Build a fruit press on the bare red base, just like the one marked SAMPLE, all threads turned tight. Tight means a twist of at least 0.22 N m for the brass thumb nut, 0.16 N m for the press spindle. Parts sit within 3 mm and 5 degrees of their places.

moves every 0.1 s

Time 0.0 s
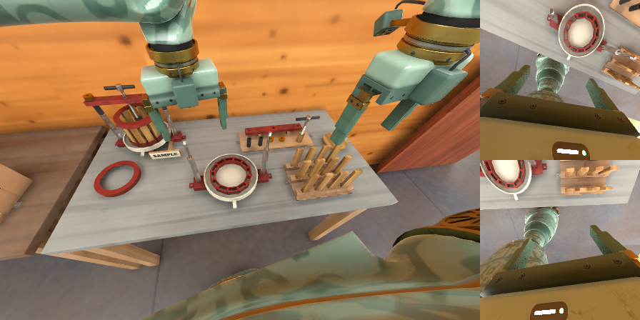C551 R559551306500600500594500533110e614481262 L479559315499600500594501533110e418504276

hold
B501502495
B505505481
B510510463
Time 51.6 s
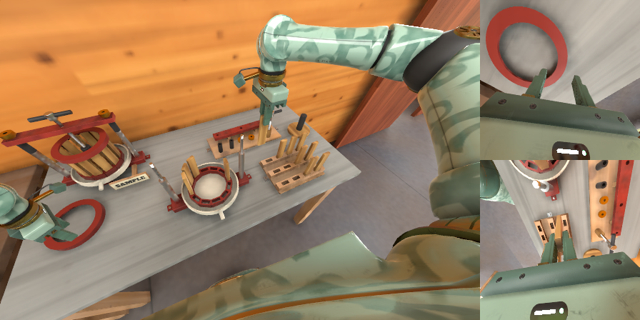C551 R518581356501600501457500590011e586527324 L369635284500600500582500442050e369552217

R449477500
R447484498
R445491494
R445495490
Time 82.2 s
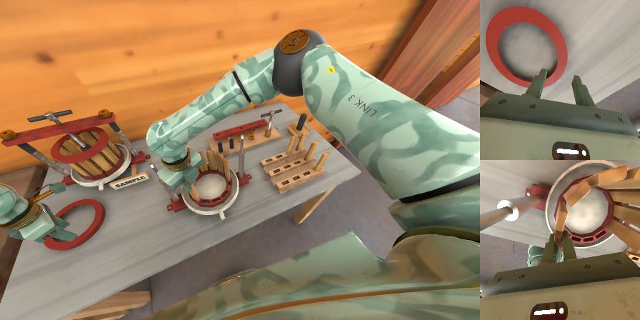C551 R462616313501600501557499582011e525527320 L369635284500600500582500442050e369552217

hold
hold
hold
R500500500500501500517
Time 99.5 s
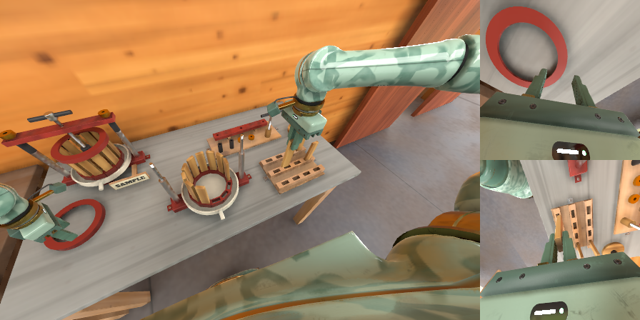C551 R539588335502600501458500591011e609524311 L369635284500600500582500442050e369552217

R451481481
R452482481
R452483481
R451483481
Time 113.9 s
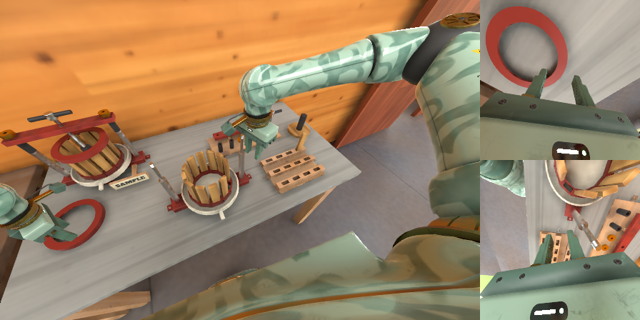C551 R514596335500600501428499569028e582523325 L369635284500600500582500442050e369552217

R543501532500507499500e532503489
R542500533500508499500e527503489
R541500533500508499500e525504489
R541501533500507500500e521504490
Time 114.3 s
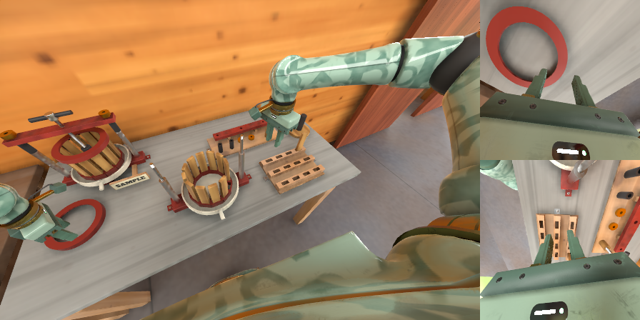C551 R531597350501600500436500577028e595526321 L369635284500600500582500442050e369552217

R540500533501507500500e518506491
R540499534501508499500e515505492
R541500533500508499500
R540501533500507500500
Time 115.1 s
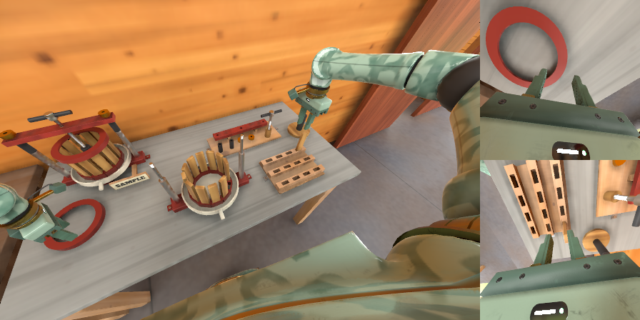C551 R564602377500600500453500588028e602532317 L369635284500600500582500442050e369552217

R525524519501505500500
R518520514
R512514510501502499500
R505507505
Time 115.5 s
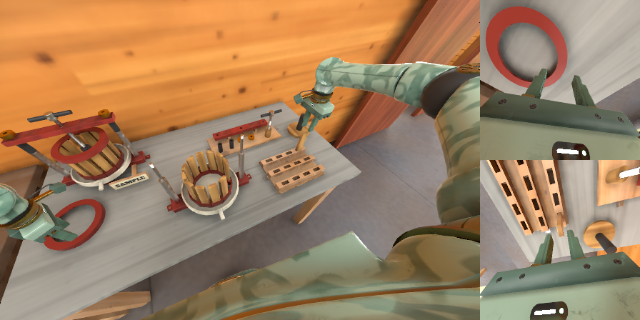C551 R570610383500600500457500590028e600537319 L369635284500600500582500442050e369552217

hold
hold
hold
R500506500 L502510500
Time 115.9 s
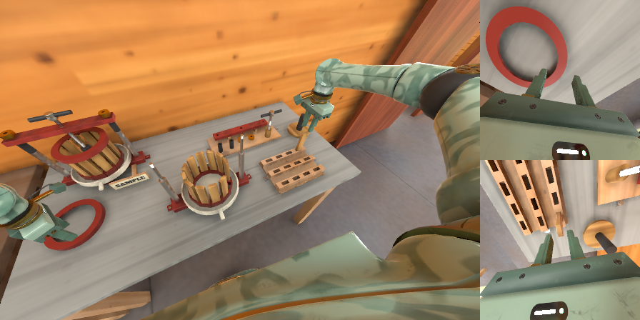C551 R570610383500600500457500590028e600538319 L369635284500600500582500442050e369552217

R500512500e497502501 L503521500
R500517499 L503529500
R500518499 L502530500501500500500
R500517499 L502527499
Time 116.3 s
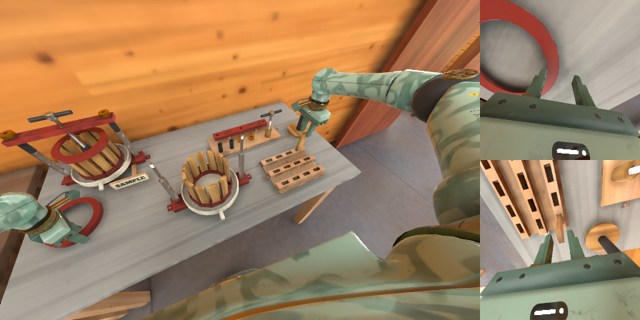C551 R570618383500600500457500590028e598540319 L370647285500600500582500442050e371557220

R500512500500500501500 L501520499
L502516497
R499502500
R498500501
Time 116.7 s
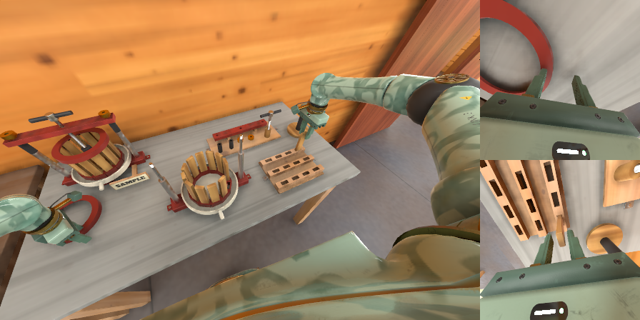C551 R570621383499600500457500590028e597542320 L369648286497600503582504442050e370558221

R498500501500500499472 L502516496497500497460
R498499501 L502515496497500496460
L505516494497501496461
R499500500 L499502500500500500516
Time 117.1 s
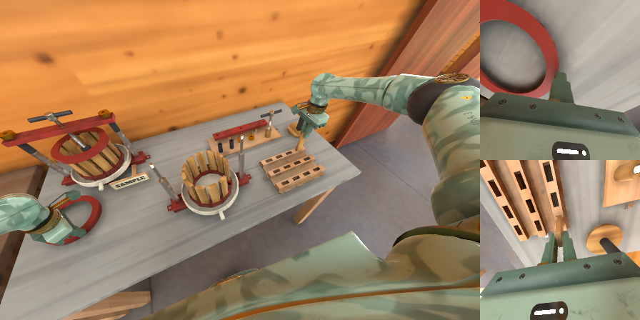C551 R570620383500600500457500590011e597542320 L368647286497600503582505443002e371558221

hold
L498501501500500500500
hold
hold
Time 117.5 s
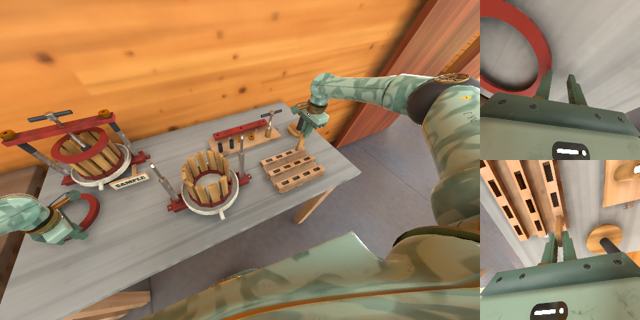C551 R570620383500600500457500590011e597542320 L368647286495600504582506443030e371558220

L502499499498500498500
L501492499498500497500
L499483500497500496520
L492478504497500496500
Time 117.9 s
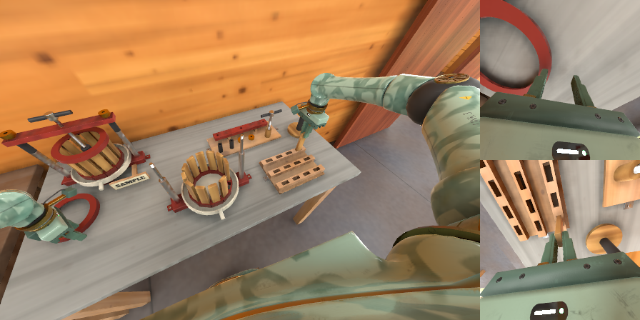C551 R570620383500600500457500590011e597542320 L368643286500600501582501443050e371557221

L485479509497500496500
L484485511
L486492509
L492497504
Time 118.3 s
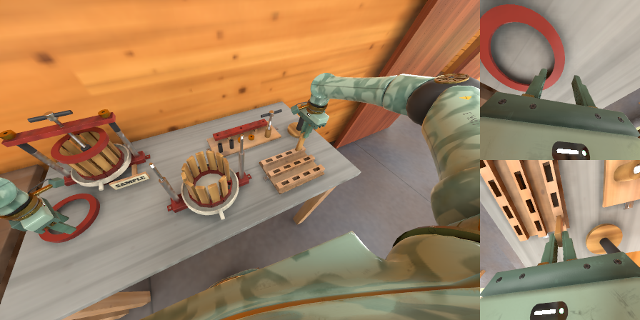C551 R570620383500600500457500590011e597542320 L361638290502600498582497443050e371556224

hold
L500499500
hold
L500501500
L500509500
L501517499
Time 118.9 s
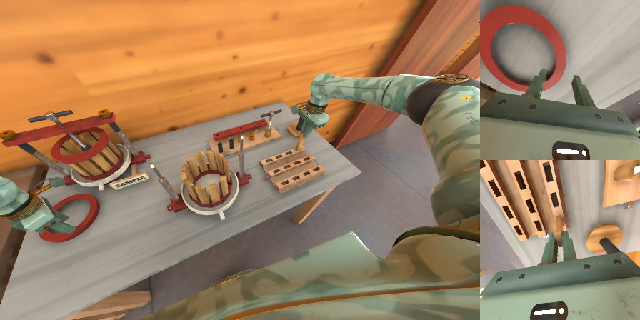C551 R570621383500600500457500590011e597542320 L361639291502600499582497443050e371556225

L501523499
L501526499
L502523499
L501518499
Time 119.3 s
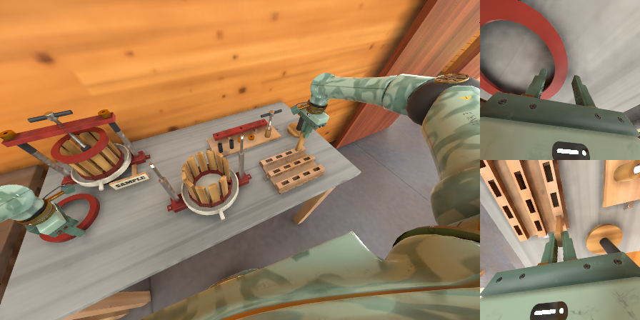C551 R570620383500600500457500590011e597542320 L362649290502600498582497443050e373561228

L501510499
hold
hold
L500500500500501500460
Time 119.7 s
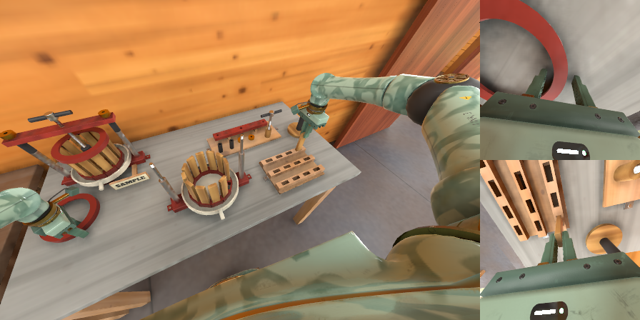C551 R570621383500600500457500590011e597542320 L362652290502600499582497443050e374563229

L500500500500501500460
L500499500500500500460
L501499499500500500479
hold
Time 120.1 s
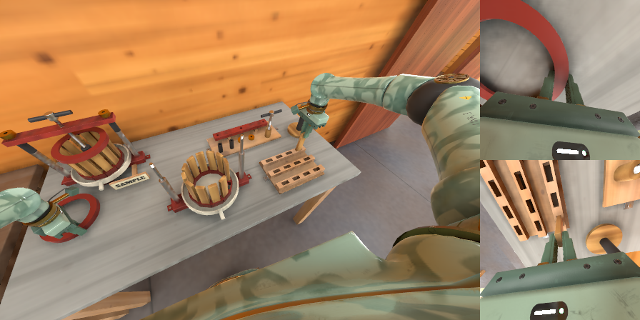C551 R570620383500600500457500590011e597542320 L362652290502600499582497443021e374563228

hold
hold
hold
R500489499
R500477499
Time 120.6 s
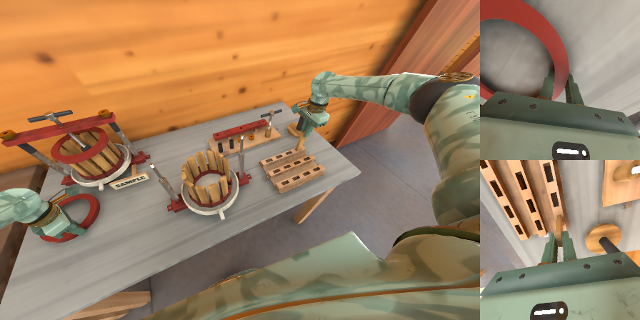C551 R570618383500600500457500590011e598541319 L362652290502600499582498443021e374563228

R500467499
R498463497500499501500
R489463491500497501500
R480467484499494500500
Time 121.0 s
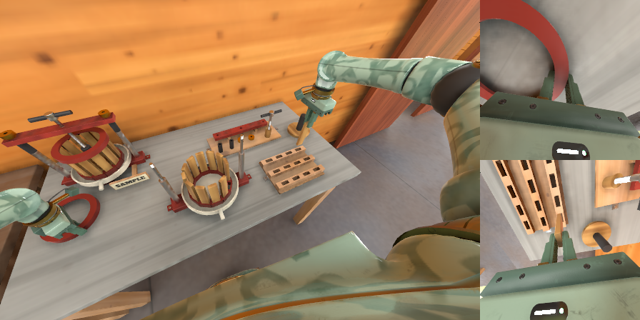C551 R567603381500600501454499589011e602535317 L362652290502600499582498443021e374563228

R470471476499490500500e504484497
R463474470499488500500e503482496 L500499500
R460476467499488500500
R458476467499487500500
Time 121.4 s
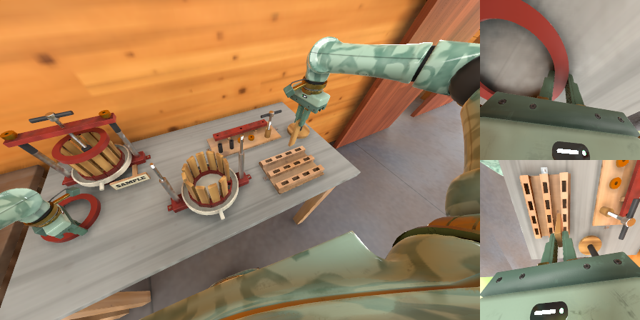C551 R553593368501600501440499580011e603529316 L362653291502600499582498443021e374563229

R458476467499487500500
R458475467499487500500
R459475466499487501500
R459476467499487501500
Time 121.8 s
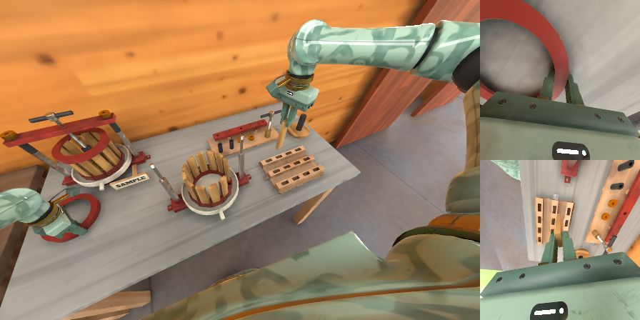C551 R536582354501600501426499567011e600523317 L362653291502600499582498443021e374563229

R459478467500486500500e481481506
R457480466500485500500e477481507
R456484465499483500500e473483508
R456489465499480500500
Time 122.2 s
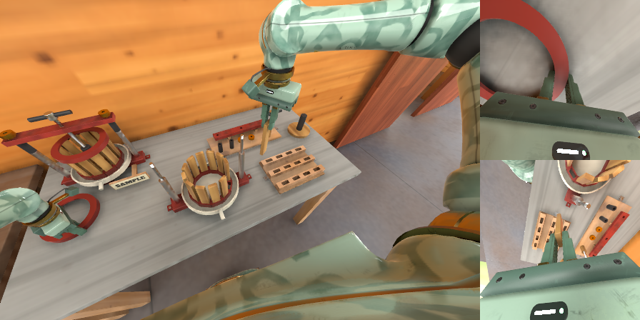C551 R519574340501600502413500549011e591515320 L362652290502600499582498443021e374562228

R453495468499478500500
R451500472500478501500
R453504480500480501500
R457506487500482501500
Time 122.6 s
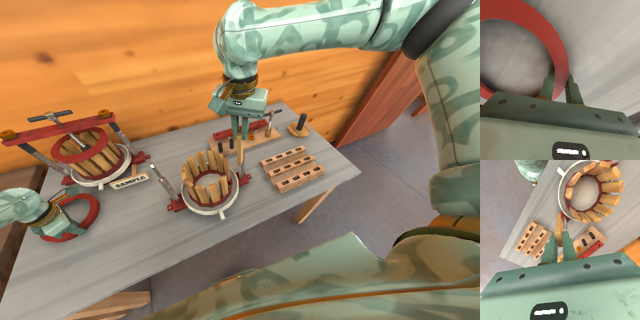C551 R500575329502600502402501520011e574513324 L362652290502600499582498442021e374562228

R466506492499486501500
R477504495500491501500
R488502498
hold
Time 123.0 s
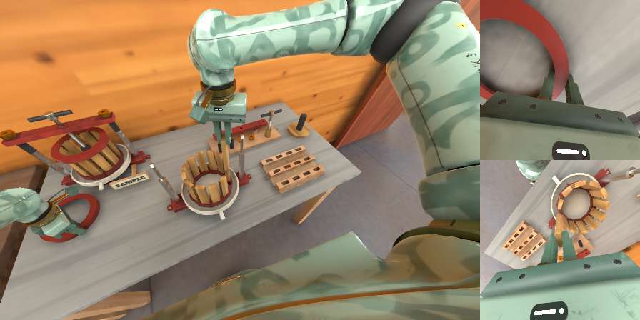C551 R491576327501600502400501509011e564515326 L362652290502600499582498442021e374562228

R500500500500500500500
hold
R500501500
R500506501500499500500
R500513501
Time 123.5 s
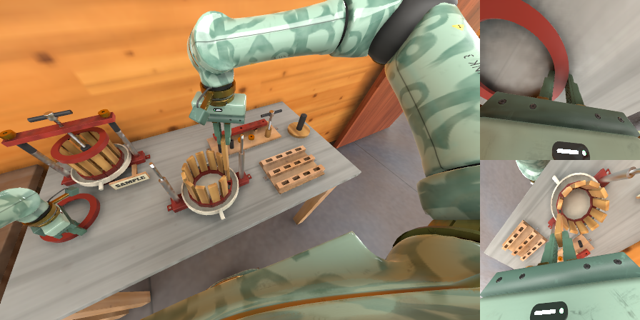C551 R491578327501600501400501508011e563516326 L362652290502600499582498442021e374562228

R500520500
R501526500
R501531500
R501535499
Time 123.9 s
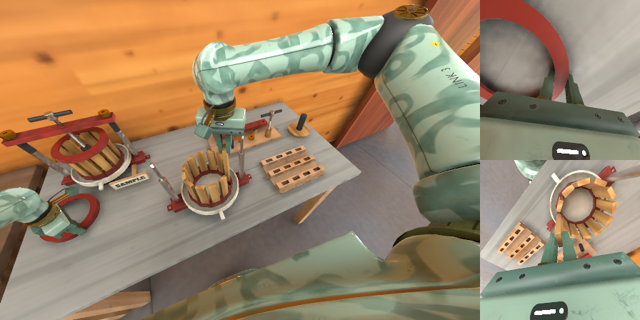C551 R491588328501600501400501508011e563523328 L362652290502600499582498442021e374562228

R501536499
R500534499
R500530499
R501524500
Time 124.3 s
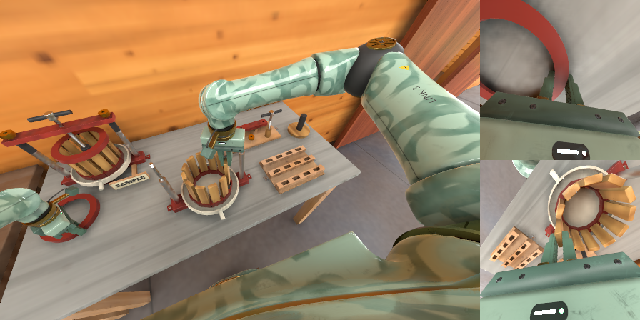C551 R491603327501600501400501508011e562532329 L362652290502600499582498442021e374562228

R501517500
R500513500
R500512499
R500511499
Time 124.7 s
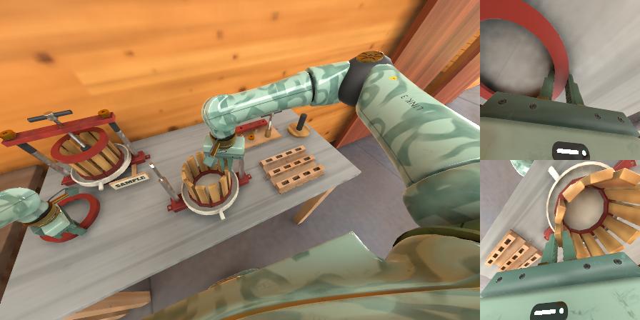C551 R491609328501600501400501508011e561537329 L362652290502600499582498442021e374562228

R500511499
R501510500
R501506500
hold
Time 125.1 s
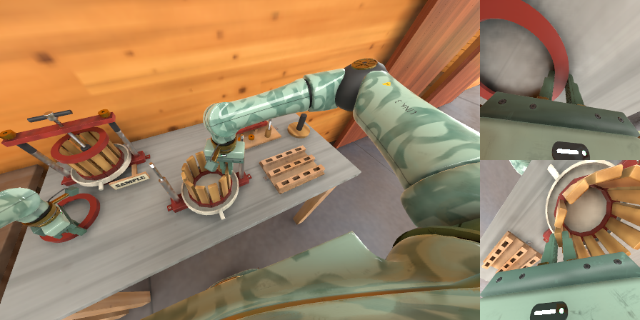C551 R491613328500600501400500508011e561540329 L362652290502600499582498442021e374562228

hold
R500501500500500500517
hold
hold
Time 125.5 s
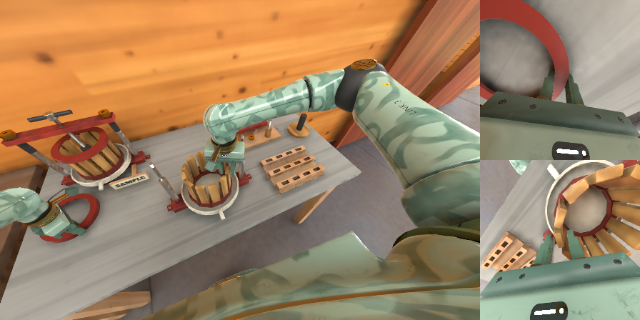C551 R491613328501600501400500507028e561540329 L362652290502600499582498442021e374562228

hold
R500493499 L501494500
R500483499 L501484500501500501500
R502471500500502500500e503477499 L504471500
